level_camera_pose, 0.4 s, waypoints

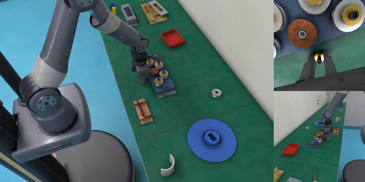R -56 832 714, -1 100 0, 22 0 -98, 20. Base. Camera 844, -8 79 61, 100 10 0
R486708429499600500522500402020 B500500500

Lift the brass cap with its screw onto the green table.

R486708429499600500522500402031
